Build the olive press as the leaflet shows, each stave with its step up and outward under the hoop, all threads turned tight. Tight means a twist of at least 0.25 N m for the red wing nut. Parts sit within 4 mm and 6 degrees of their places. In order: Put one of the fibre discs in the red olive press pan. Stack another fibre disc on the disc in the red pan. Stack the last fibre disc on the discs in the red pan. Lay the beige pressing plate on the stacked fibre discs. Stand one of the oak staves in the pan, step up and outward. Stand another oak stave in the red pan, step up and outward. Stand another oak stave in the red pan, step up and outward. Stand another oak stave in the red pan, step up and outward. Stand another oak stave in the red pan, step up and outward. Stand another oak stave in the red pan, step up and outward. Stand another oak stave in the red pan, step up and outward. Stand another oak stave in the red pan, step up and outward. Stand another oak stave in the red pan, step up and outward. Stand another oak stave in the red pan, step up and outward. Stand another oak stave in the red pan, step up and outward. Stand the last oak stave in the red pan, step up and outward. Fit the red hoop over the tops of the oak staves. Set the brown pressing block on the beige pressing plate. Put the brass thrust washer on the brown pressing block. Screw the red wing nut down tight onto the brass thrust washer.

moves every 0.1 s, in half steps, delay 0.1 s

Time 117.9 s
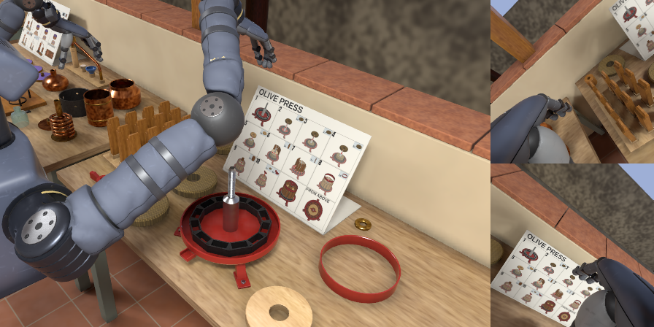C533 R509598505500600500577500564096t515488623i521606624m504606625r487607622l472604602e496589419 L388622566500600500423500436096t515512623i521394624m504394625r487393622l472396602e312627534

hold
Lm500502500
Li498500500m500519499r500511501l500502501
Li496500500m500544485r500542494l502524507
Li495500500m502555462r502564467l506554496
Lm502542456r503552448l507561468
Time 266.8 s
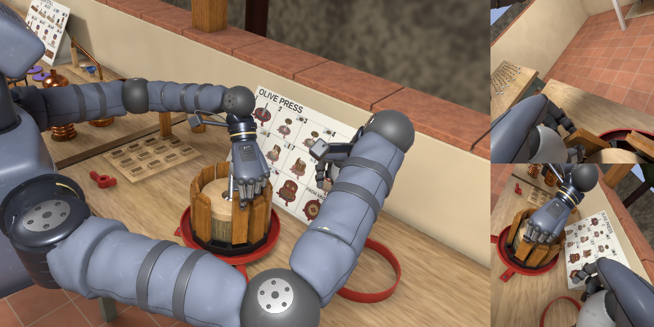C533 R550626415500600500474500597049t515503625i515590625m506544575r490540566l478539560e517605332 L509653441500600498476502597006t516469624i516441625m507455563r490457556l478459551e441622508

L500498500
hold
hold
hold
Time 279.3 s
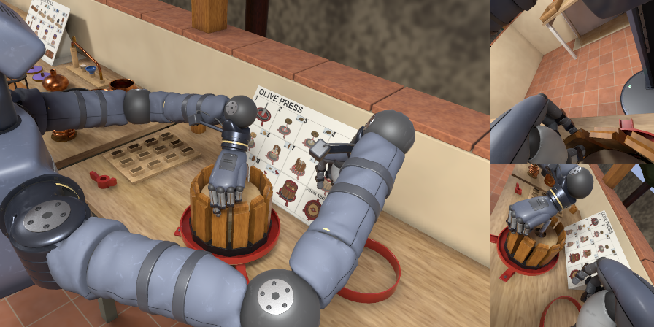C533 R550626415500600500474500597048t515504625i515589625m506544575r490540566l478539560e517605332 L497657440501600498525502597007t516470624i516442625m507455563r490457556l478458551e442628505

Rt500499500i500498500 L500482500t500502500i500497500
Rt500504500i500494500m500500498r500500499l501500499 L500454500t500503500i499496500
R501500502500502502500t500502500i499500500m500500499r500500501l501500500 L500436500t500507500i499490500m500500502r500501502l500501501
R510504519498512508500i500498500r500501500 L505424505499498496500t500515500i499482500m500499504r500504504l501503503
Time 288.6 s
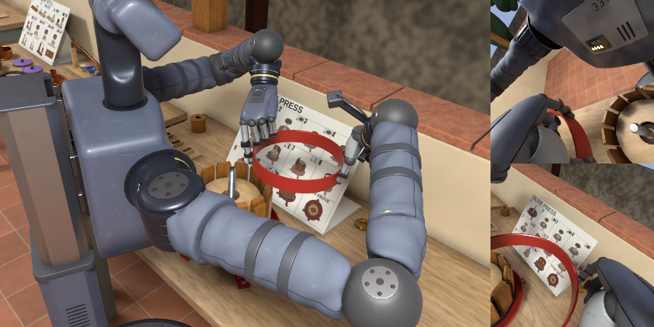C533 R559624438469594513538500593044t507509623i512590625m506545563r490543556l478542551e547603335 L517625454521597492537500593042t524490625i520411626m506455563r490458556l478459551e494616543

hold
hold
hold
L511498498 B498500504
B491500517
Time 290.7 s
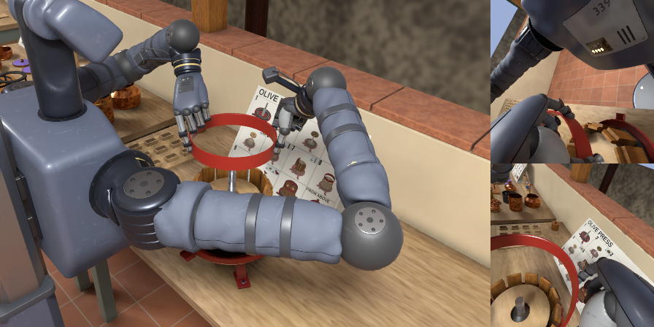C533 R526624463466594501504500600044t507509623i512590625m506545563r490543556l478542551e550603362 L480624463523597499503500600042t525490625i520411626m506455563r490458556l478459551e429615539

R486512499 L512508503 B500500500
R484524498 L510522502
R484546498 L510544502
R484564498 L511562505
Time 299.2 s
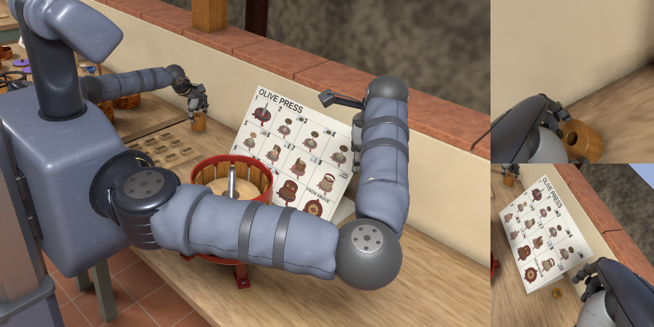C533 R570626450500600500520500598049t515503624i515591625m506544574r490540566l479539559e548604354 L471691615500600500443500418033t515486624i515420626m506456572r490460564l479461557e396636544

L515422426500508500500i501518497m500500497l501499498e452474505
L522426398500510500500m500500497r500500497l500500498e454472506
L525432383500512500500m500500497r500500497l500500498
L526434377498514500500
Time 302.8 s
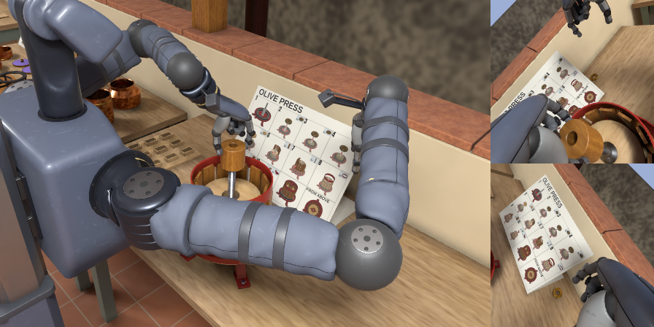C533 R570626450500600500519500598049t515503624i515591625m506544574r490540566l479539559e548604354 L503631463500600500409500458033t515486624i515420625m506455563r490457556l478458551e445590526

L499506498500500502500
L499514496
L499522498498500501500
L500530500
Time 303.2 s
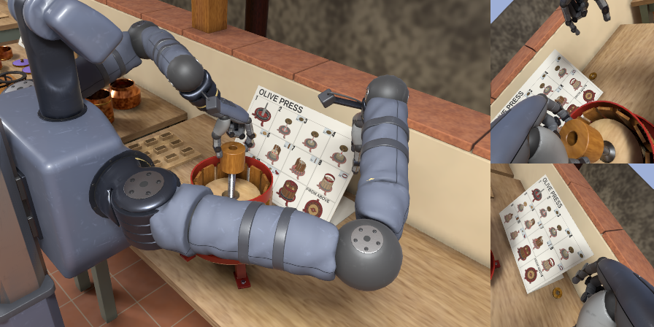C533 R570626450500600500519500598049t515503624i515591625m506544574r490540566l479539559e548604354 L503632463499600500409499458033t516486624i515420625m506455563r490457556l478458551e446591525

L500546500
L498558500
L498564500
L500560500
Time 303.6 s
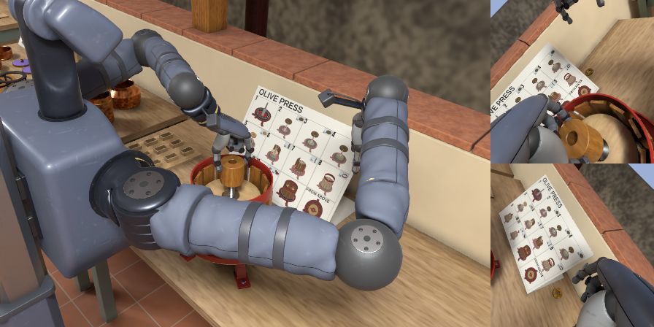C533 R570626450500600500520500598049t515503624i515591625m506544574r490540566l479539559e548604354 L503643463499600499409499458033t516486624i515420625m506455563r490457556l478458551e446596526

L500548500t501483498
L498534500e502510499
L498518500e500504502
Li502516498
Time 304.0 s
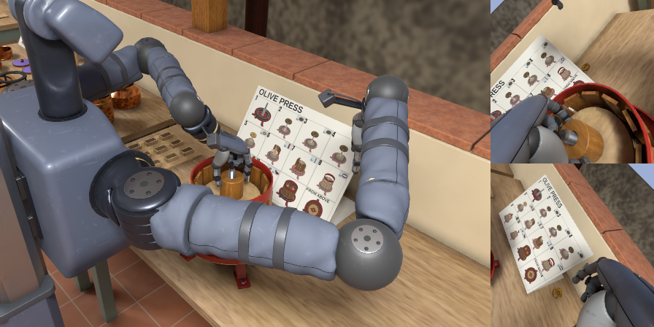C533 R570626450500600500519500598049t515503624i515591625m506544574r490540566l479539559e548604354 L503652463499600499409499458033t516486624i515421625m506455562r490457556l478458551e447602527

Lt501483498
Lt500484498
hold
Rt500498500i499502500 Lt501484498
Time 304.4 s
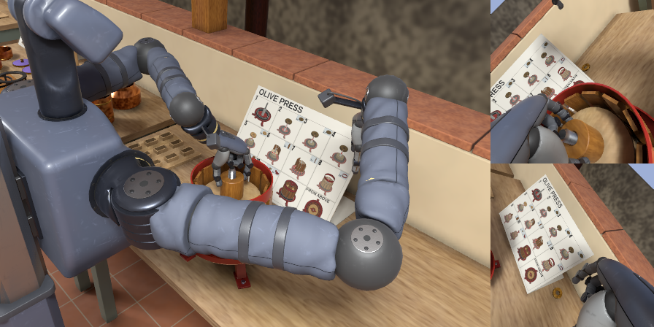C533 R570626450500600500519500598049t515503624i515591625m506544574r490540566l479539559e548604354 L503652463499600499409499458033t515486624i515420626m506455561r490457556l478458551e447602527

Rt500494500i499507500
Rt500488500i500512499
Rt500487499i500512498
Ri501508498
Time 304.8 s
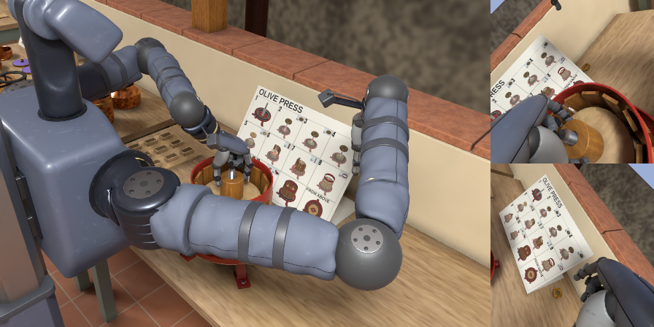C533 R570626450500600500519500598063t515494625i515600625m506544574r490540566l479539559e548604354 L503652463499600499409499458033t515486624i516420626m506455561r490457556l478458551e447602527

Rt500496499
hold
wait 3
Lt502483498
hold
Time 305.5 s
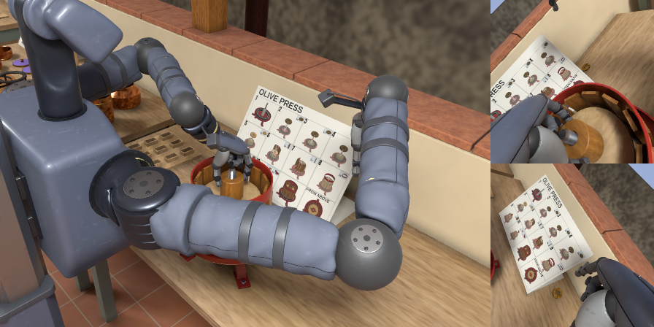C533 R570626450500600500520500598072t515488623i515606623m506544574r490540566l479539559e548604354 L503652463499600499409499458033t515486624i516420626m506455561r490457556l478458551e447602527

hold
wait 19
Rt500509501i499485502 L499504498t500491499i500508499m500500501
Rt500512501i499481497 L499502498t500501500i500501500m500500501
Rt501514501i500483495 L499490498t500502500i500498500m500500501
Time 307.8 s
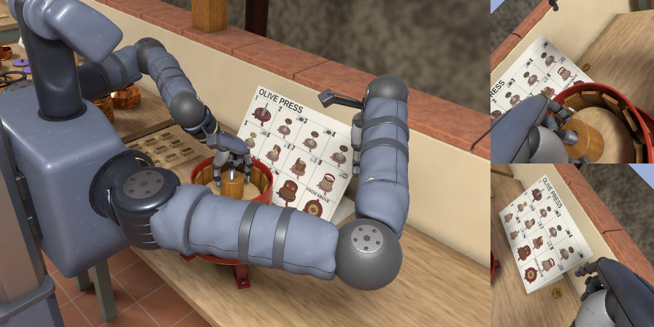C533 R570626450500600500519500598069t515489623i515603624m506544574r490540566l479539559e548604354 L503653463499600499409499458034t516486625i515420626m506455561r490457556l478458551e447602527

Ri500490490 L499470498t500503500i500497500
Ri500496492 L500442500t500503500i500496500
R500500500i500496493 L500426502t500507500i500493500m500501502r500501502l500501501
R501506502t499500497 L495438505t500512500i500489500m500501506r500504503l500500503
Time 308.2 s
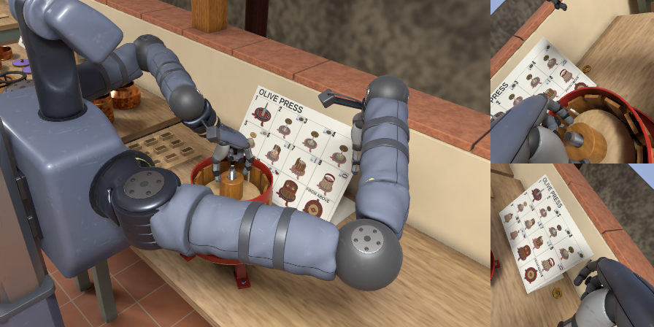C533 R570626450500600500520500598044t516504626i515583615m506544574r490540566l479539559e548604354 L503646463499600499409499458038t516489625i515417625m506455562r490457556l478458551e447599527

R506516510500502500500t499505494i500499498 L489456512500502500500r500501505l500501504
R517542522502508500500t499505492 L474472533502506500500m500500506r500501504l501502506
R529570535501514502500t500504492 L454480555500508500500m500500506r500499505e431494548
R538596548501516504500t500503492 L440482574500510500500t499500500m500500505r500501505l500501502
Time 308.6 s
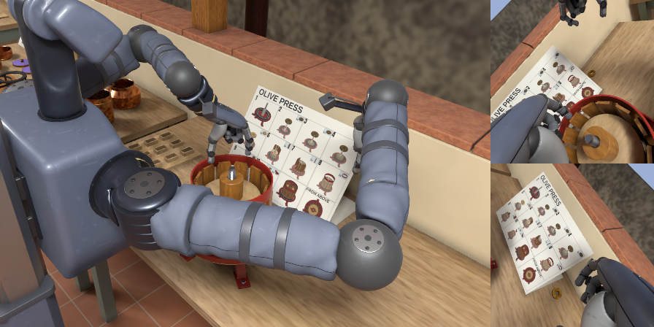C533 R572630452499600500522500598039t515508620i515581612m506544574r490540566l479539559e548605355 L500636466499600500408499460054t516501625i515406626m506456568r490459560l478459555e442594529

R545610555503518505500t500504495i500499500e513524540 L431482585500512500500m500500504l500500502
R547620556505520505500t500503501i500496499m500500499r500500499l500500499 L426484588500514500500r500500502
R549620556505522505500t500500499i500500499m500500501r500499500l500499500 L426484588500514500500r500500501
R549620556505522503500t500501500i500499500m500500501r501500500 L426482590500514500500
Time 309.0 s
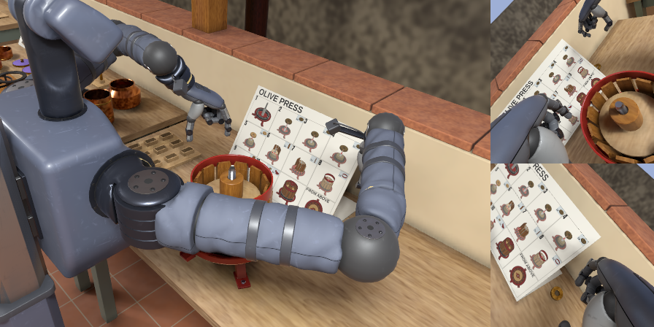C533 R581653464495600502534499594034t515512613i515580611m506544574r490540566l479539559e551610364 L486632483500600500405500468055t515501625i515406626m506456574r490460565l478461559e419596542

R550618559505522503500t500504498i500498500m500500499r500500498l500500499 L425482592500514500500
R550620559505522503500t500500497i500501500m499500500r500501500l500501500e503548575 L423482591500514500500
R549618556505522503500i500502500m499500500r500500501e498548580 L426482588500512500500
R541612546504518501500t500498498m500500501l500500501e493550576 L440486572500510502500
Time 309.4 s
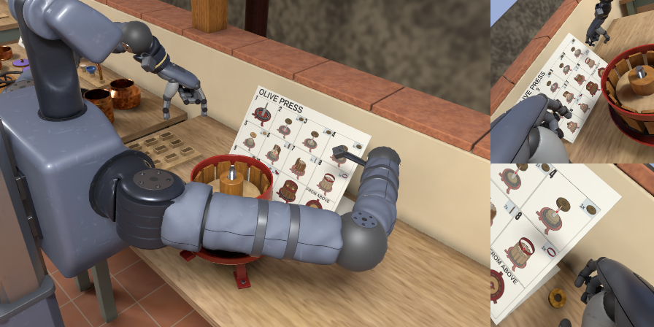C533 R591679476492599506549498587031t515515612i515578611m506544574r490540565l479539559e553621379 L470628502501600500402500478055t515501625i515406626m506456574r490460566l478460559e386603547

R529602533504514499500 L455490553501508502500
R518576519502508499500 L477494530502506500500
R509548506 L491498510
R503522503
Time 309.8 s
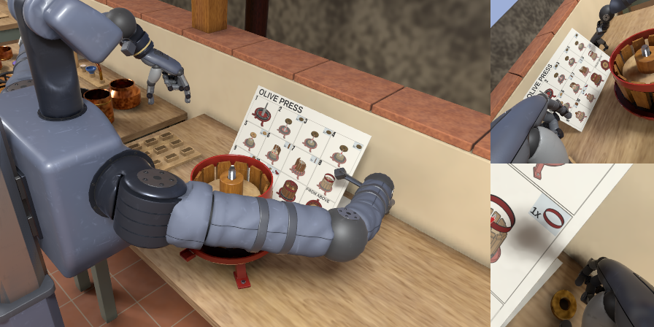C533 R598700484491599509557497582034t515513610i515581611m506544574r490540566l478539560e551631392 L460626514500600500401500484055t515501625i515406626m506456574r490460566l478460559e368605544

hold
L500500500
hold
R500500498
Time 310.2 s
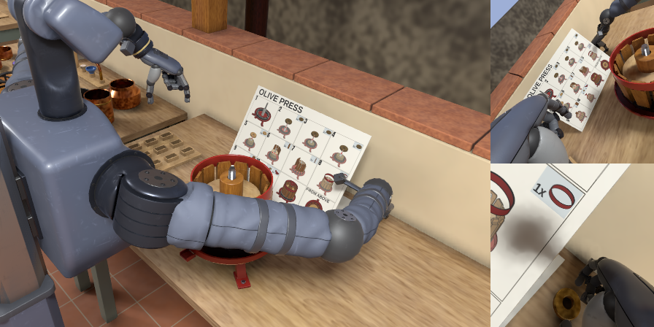C533 R598703484492599510558497582034t515513610i515581611m506544574r490540566l478539560e550632393 L460626515500600500401500484055t515501625i515406626m506456574r490460566l478460559e368606544

R500506500
R502514500
R501518502
R500518500
R500516500
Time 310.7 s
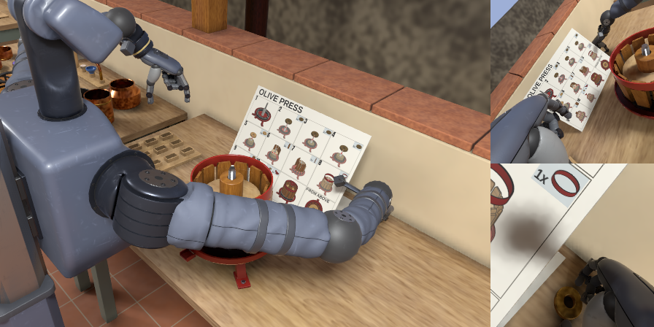C533 R598705484492599509558497582034t515513610i515581611m506544574r490540566l478539560e550634394 L460626515500600500401500484055t515501625i515406626m506456574r490460566l478460559e368606544

R500512500
R500510500
hold
hold
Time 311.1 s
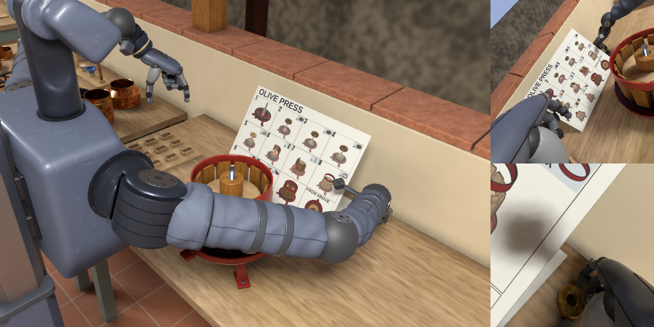C533 R598707484492599510558497582034t515513609i515581611m506544574r490540566l478539560e549635395 L460626514500600501401500484055t515501625i515406626m506456574r490460566l478460559e368606544

Rt501508497i501492497
Rt500505500i500499500
Rt500504500i500497499m500500498r500500498l500500499
Rt500502501i500498500m500500497r500500497l501500497
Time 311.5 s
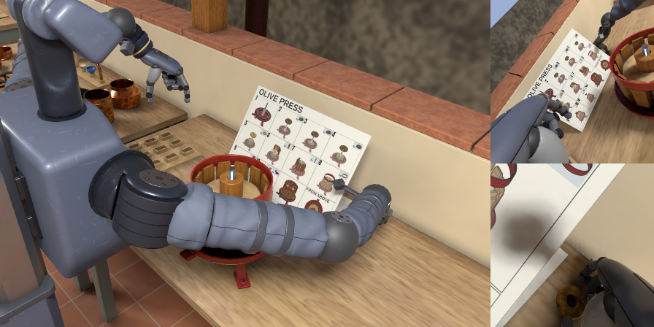C533 R598707484492599509558497582029t516517608i516577610m506544574r490540566l478539560e549635395 L460626514500600500401500484055t515501625i515406626m506456574r490460566l478460559e368606544

R500506500t500503500i501496498m500500497
R500508500t500504499m500500497r500500497
Rm500500497r500500497l500500498
R500508500m500500497l500500498 L502500500
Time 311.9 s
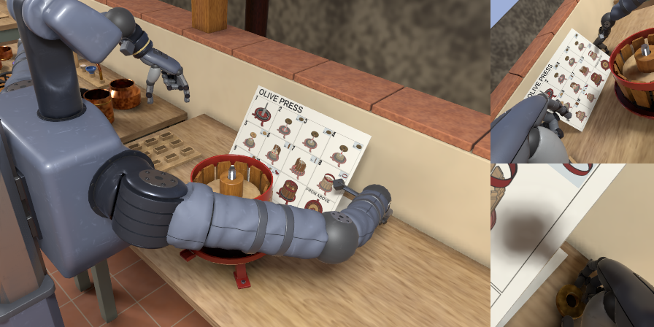C533 R598707484492599509558497582027t516517607i516576609m506544571r491540563l479539557e549635395 L460626514500600500401500484055t515501625i515406626m506456574r490460566l478460559e368606544

Rt501507498i501494497m500500497r500500497l500500498
Rm500500497l500501498
R500498500r499501498
R500482500l500501499
R495454495l500501499
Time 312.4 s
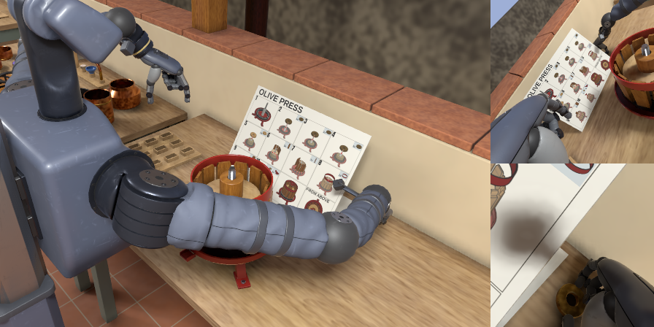C533 R598707484492599509558497582026t516519607i516575607m506544566r490540559l479540554e549635395 L460626514500600500401500484055t515501625i515406626m506456574r490460566l478460559e368606544

R489422485502498500500t501507499i501494499m500501499r500501499e516454457
R475400467502492500500e518442432
R456390453500486500500t501508498i501492498m500501498r500501499l500500499
R437390442500482500500
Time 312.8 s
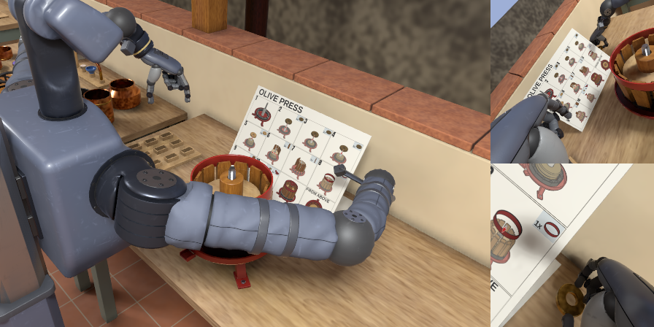C533 R594690480492599510554496584026t517519607i516576608m506545565r490541558l478541553e552627386 L460626515500600500401500484055t515501625i515406626m506456574r490460566l478460559e368605544

R425392442502478500500t500508498i501491497m500500498r500501498l500501498
R414398447502474500500
R403404457502470500500
R395412467501466502500e487466442
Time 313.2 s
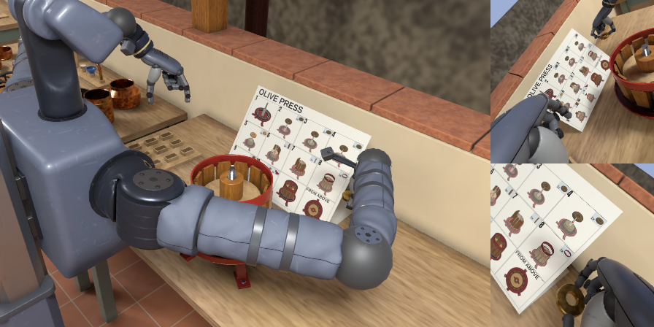C533 R581671469492599510542495590026t516519607i516576608m506545563r490542557l478542551e551618366 L460626514500600500401500484055t515501625i515406626m506456574r490460566l478460559e368606544

R387418476500462502500
R378426484500460500500
R373434491502460500500
R369442496501458502500
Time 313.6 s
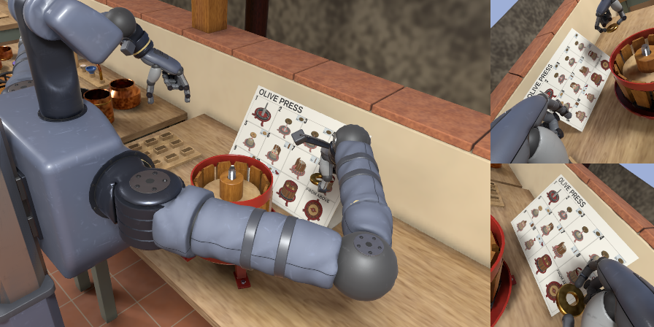C533 R553652463490599508514493599026t516519607i516576608m506545563r490542556l478542551e549612357 L460626514500600500401500484055t515501625i515406626m506456574r490460566l478460559e368606544

R366452502501456502500
R363460505501454502500
R361470505501454502500e511488542
R370480503501458502500e512488546
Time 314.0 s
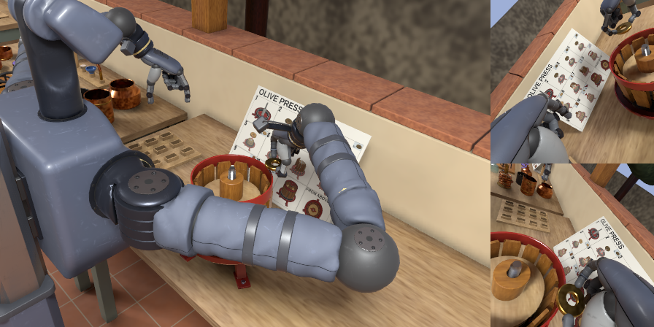C533 R525642463487599506483492598026t516519607i516576608m506545563r490542556l478542551e550610359 L460626514500600500401500484055t515501625i515406626m506456574r490460566l478460559e368606544

R387492501501464502500e510494545
R418506499500472502500e509498533
R455516500500484500500e504506519 Le500500500
R482514500
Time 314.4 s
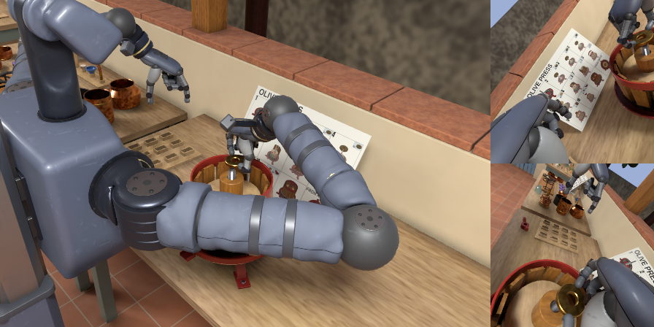C533 R504642463486599503460492591026t516519607i516576608m506545563r490542556l478542551e552608367 L460626514500600500401500484055t515501625i515406626m506456574r490460566l478460559e368606544

R494508499501498502500
hold
hold
hold
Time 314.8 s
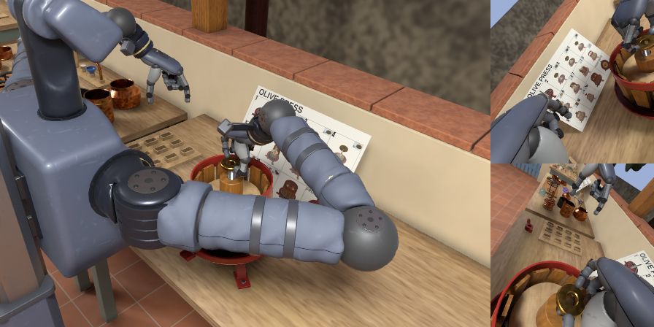C533 R503643463485599503459491591026t516519607i516576608m506545563r490542556l478542551e552609368 L460626514500600500401500484055t515501625i515406626m506456574r490460566l478460559e368605544

hold
R504506501500500498500
R506512501
R506520501
